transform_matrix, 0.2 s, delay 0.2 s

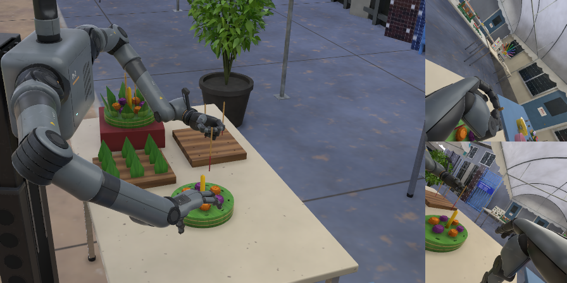R 470 -165 173, 29 41 -87, 66 57 49, 96, tips 17 -13 122, 29 106 123, 6 107 125, -18 107 121. L 496 214 243, 16 -99 2, -96 -15 23, 0, tips 17 -36 108, 24 -51 109, 6 -45 63, -14 -42 56. Base. Camera 546 -1357 1038, -3 88 -47, 100 5 3
right matrix: -0.694 0.659 0.290 0.470 0.713 0.571 0.406 -0.165 0.102 0.489 -0.866 0.173; gripper: 0.096; thumb: 0.017 -0.013 0.122; index: 0.029 0.106 0.123; middle: 0.006 0.107 0.125; ring: -0.018 0.107 0.121
left matrix: 0.221 -0.963 0.157 0.496 0.058 -0.147 -0.987 0.214 0.973 0.228 0.023 0.243; gripper: 0.000; thumb: 0.017 -0.036 0.108; index: 0.024 -0.051 0.109; middle: 0.006 -0.045 0.063; ring: -0.014 -0.042 0.056
base: 0.000 0.000 0.000

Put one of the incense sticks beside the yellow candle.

right matrix: -0.694 0.659 0.290 0.470 0.713 0.571 0.407 -0.165 0.103 0.489 -0.866 0.172; index: 0.029 0.106 0.124
left matrix: 0.232 -0.959 -0.161 0.501 -0.026 0.159 -0.987 0.113 0.972 0.233 0.012 0.233; gripper: 0.001; thumb: 0.019 -0.042 0.105; index: 0.024 -0.045 0.106; ring: -0.013 -0.042 0.056
